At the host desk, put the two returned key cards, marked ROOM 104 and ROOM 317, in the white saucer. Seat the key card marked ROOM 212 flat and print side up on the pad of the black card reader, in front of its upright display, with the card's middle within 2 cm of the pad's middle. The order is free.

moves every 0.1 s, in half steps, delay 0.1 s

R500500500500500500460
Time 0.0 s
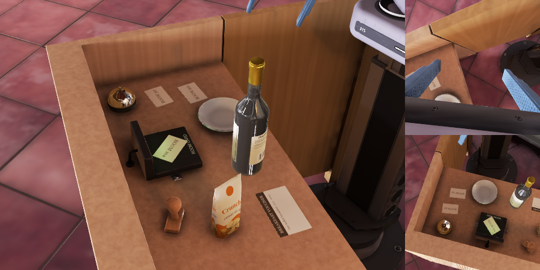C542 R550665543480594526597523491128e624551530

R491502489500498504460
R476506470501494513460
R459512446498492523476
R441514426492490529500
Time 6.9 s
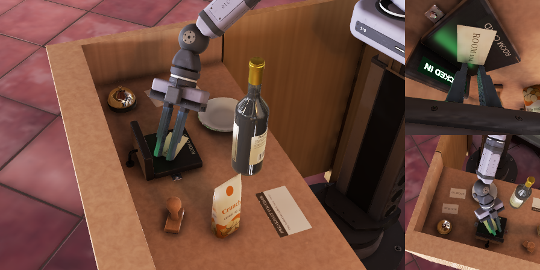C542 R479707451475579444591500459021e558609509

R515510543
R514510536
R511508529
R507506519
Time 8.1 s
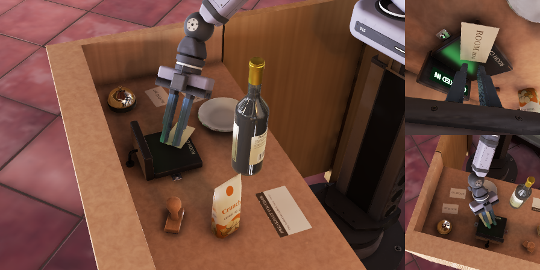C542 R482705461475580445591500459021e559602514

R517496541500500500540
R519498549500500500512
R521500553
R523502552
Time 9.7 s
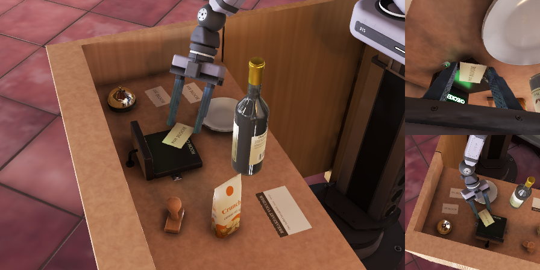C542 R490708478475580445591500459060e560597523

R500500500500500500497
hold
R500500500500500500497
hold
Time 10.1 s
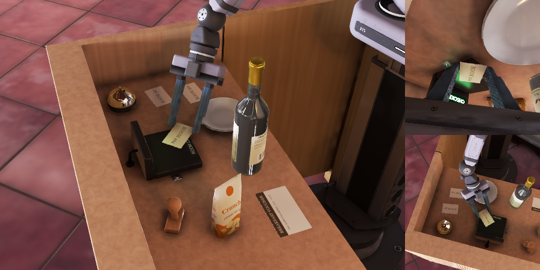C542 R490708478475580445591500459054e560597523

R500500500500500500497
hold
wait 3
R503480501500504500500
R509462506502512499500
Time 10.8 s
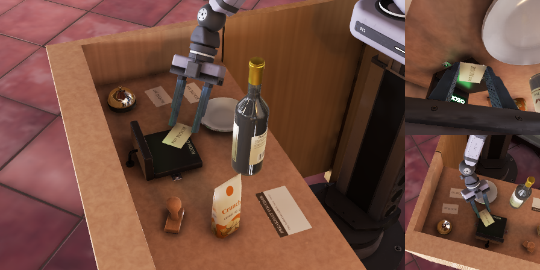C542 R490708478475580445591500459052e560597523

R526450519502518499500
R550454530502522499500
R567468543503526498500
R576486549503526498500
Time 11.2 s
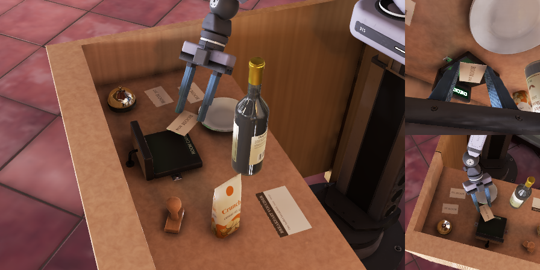C542 R496699482469580449585500448052e566584523

R577500551503526498500
R573508548502526496500
R564514542502522496500
R552518533503518498500
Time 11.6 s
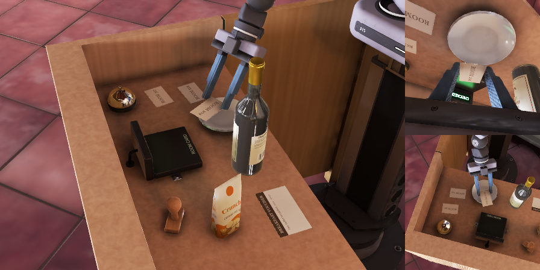C542 R510698491462582457575500434052e575573525

R534522521502514499500
R519524512502510499500
R508516505
R503506501
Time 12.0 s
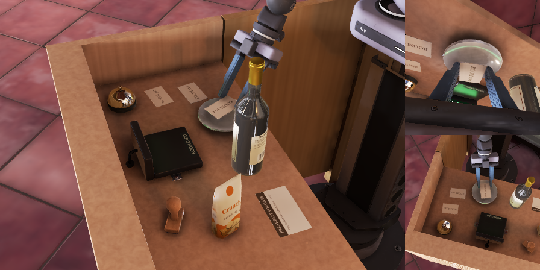C542 R520702497457583464565500424052e576572525

hold
hold
R500512500
R500524500499500498500
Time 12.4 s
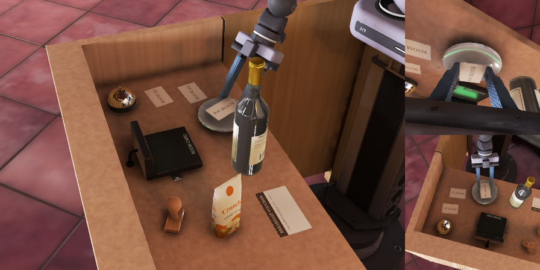C542 R520703497457583464565500424052e576573525

R500528500
R498520501
R501512502
hold
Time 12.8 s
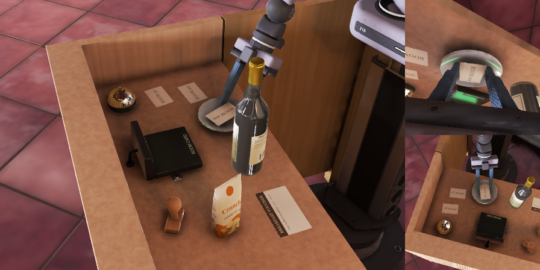C542 R520708497458583463565500424052e572576525

hold
hold
R500500500500500500507
hold
hold
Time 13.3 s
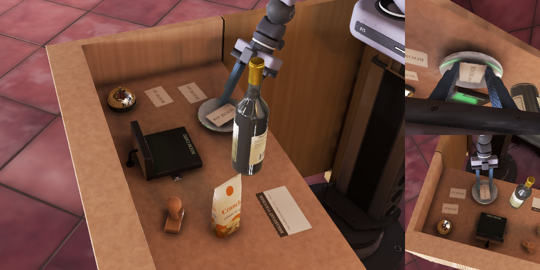C542 R520709497458583463565500424054e572577525

hold
hold
hold
R492474505498504501500
R481450515499508503500
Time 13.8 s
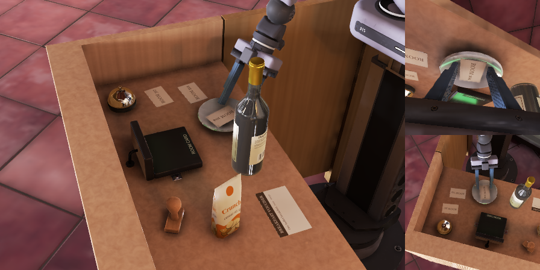C542 R520708497458583464565500424059e572577525

R457446532498512504500
R434458549497514502500
R418478561497514502500
R416494562498514504500
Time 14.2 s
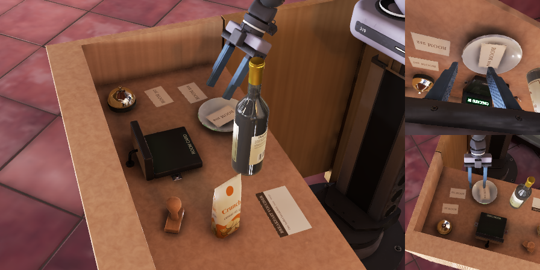C542 R510698506453581466558499418059e576572529

R423508558498514504500
R431516551499514503500
R446520541499512503500
R463516528499508503500
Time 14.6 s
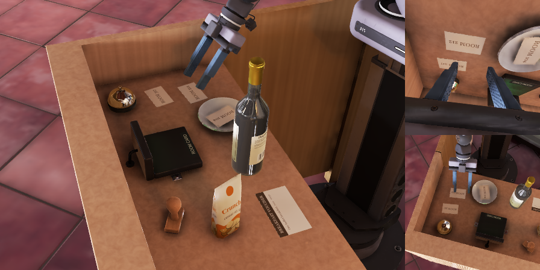C542 R496700516449580469551499414059e571578535

R481508515
hold
hold
R500500500
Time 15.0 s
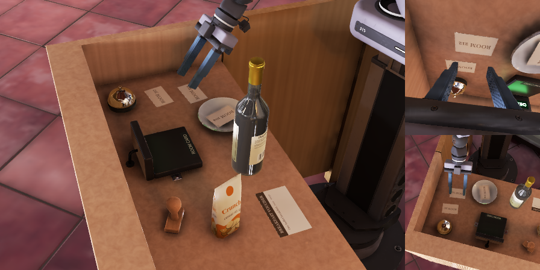C542 R491702521447579471547499412059e568581537

R499502498500500500485
R491514494
R484524489
R482532490501498502500
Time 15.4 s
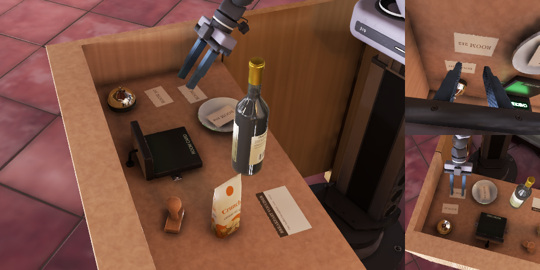C542 R489704520447579471548499412044e568582537

R486534492
R491532494
R495528496
R497522499
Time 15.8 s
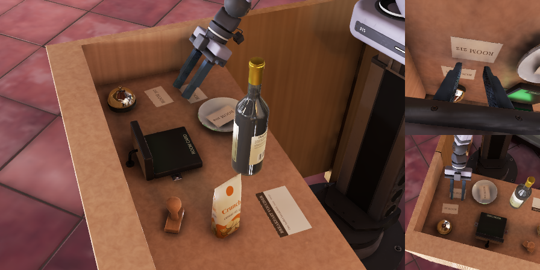C542 R487711518446579470548500412044e564588536

R498516501
R500512500
hold
hold
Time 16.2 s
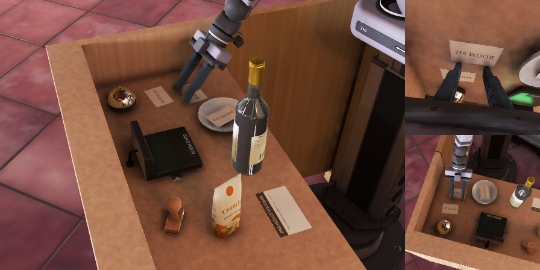C542 R486712518446579471548501412044e562591536

R506510506501508497500
R513510513501516497500
R531510523500526496500
R554510532501530494500
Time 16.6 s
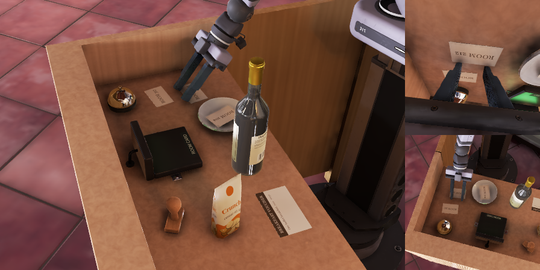C542 R487712519443578475541501409044e563590535

R570510532502526492500
R579510528502516489500
R579510524504504488500
R575510517502494489500
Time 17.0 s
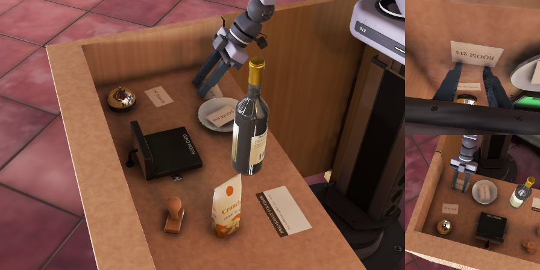C542 R501712525443580484527501404044e566584534

R557510511502488489500
R538510507502488489500
R524510504
R515510502501498494500
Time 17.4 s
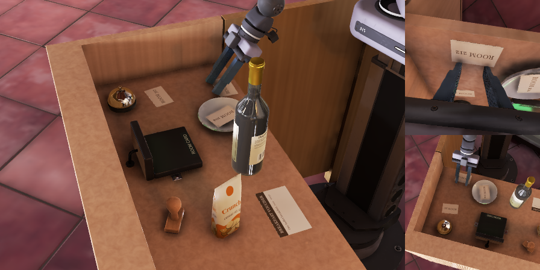C542 R509713527447583481534500406044e569581538

hold
hold
R514508503
R519508504
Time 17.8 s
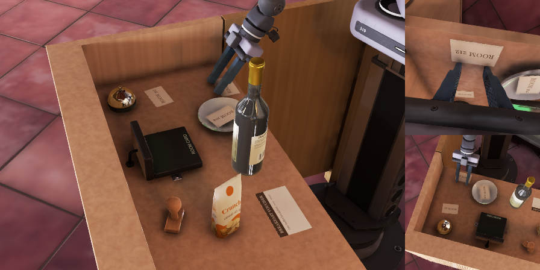C542 R510713527448583481534501406044e569581538

R526506507
R526506507
R523506507
R518506505
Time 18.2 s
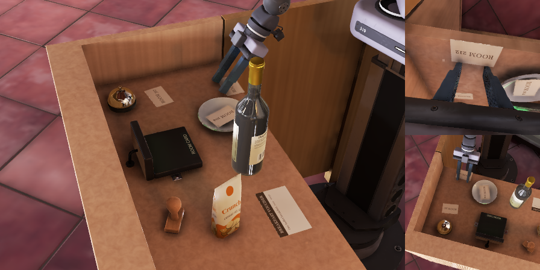C542 R514713529448583481535501406044e570580539

R514506503
R511504502
R506496501
R502488499
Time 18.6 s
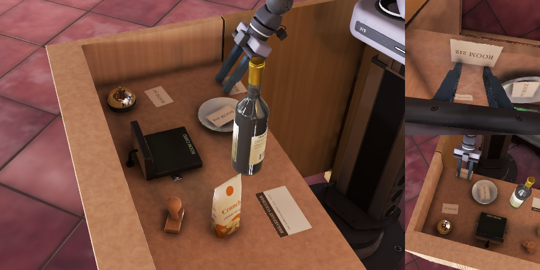C542 R516713529448584482534501406044e570579540

R497486499
hold
hold
hold
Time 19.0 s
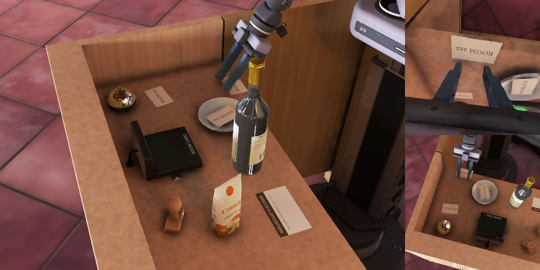C542 R516711529449584482534500406044e572578539

R508498502498500501540
R518498505498500501540
R528496511500500500539
R536498515
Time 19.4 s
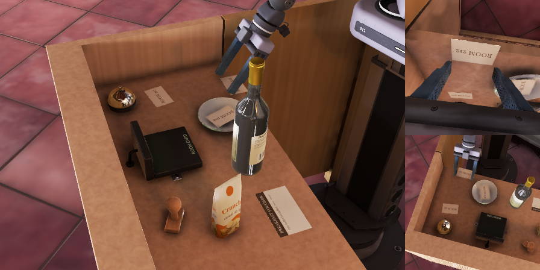C542 R518710530449584481535500406084e572577540

R538500516
R537502514
R531508511
R521512508
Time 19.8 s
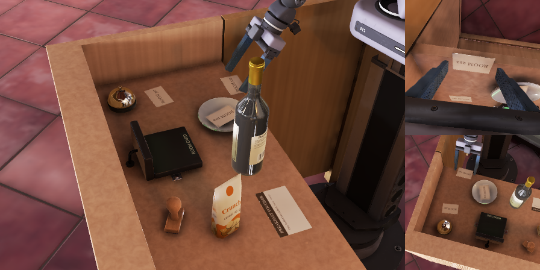C542 R526710533449584481534500406098e574576543

R510516505
R504518502
R500512500
hold
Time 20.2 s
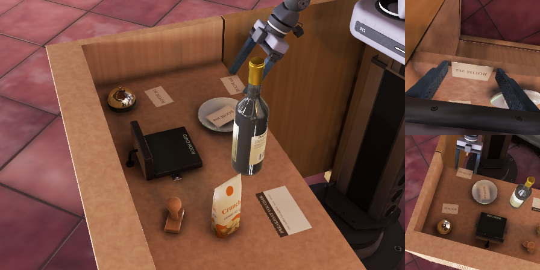C542 R528714534449584481534500406098e573578545

hold
hold
R500500500500500500497
hold
R500500500500500500497
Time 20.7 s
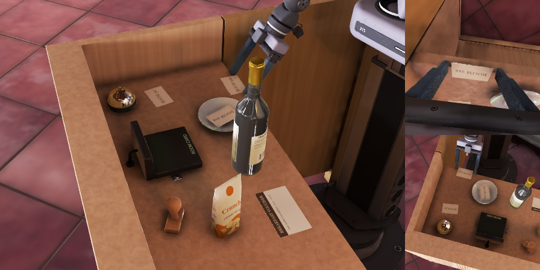C542 R528714534449584481534500406097e572579545

hold
R500500500500500500497
hold
R500500500500500500497
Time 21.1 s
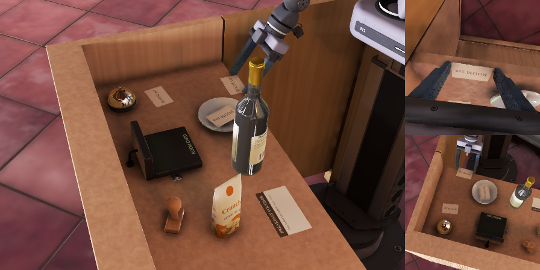C542 R528714534449584481534500406089e572579545

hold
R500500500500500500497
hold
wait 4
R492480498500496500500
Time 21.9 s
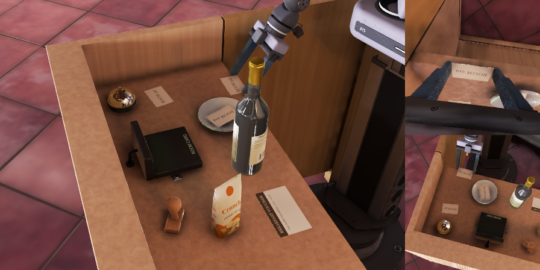C542 R528714534449584481534500406085e572579545

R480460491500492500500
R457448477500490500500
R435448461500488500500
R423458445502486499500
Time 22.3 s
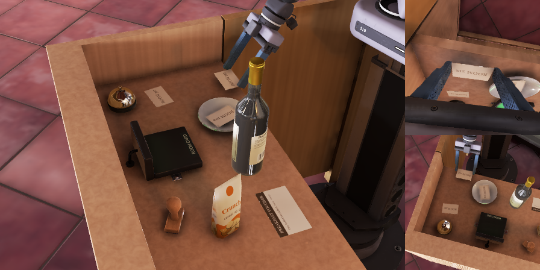C542 R524707532450584479539500408085e576573543

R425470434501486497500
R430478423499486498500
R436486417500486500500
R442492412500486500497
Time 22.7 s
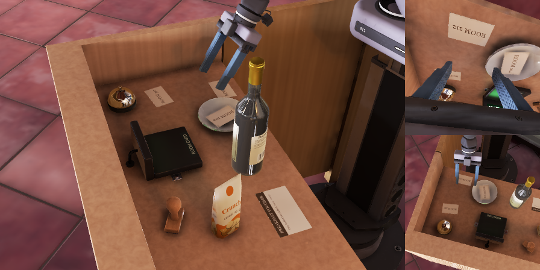C542 R506699516454585474549500413083e576572534

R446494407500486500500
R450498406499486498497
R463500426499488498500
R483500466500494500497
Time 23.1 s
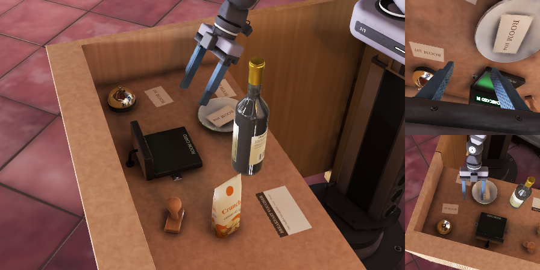C542 R494698497457585469558500419077e572577525

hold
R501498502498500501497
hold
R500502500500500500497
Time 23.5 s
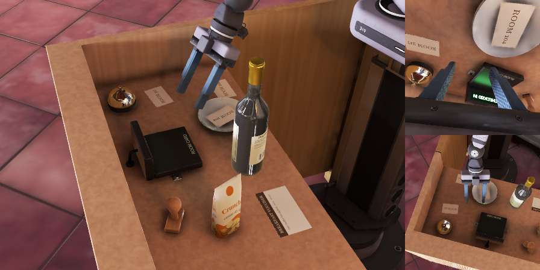C542 R493698494457585469560500420071e571578523

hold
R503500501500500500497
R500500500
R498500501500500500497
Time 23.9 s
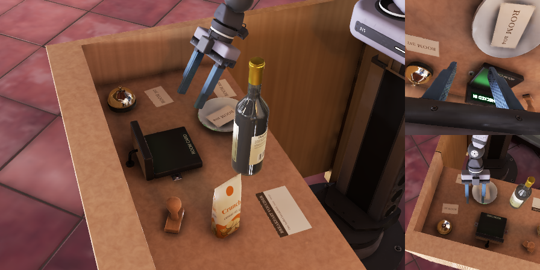C542 R494698494457585469560500420065e571579523

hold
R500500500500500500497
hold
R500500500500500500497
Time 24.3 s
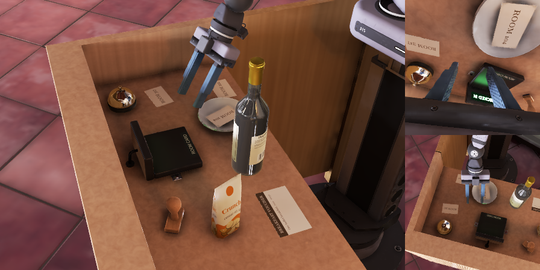C542 R493698495457585469560500420059e571579523

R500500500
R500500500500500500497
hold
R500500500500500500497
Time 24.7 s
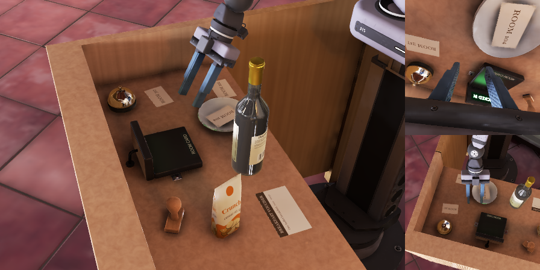C542 R493698495457585469560500420053e571579523

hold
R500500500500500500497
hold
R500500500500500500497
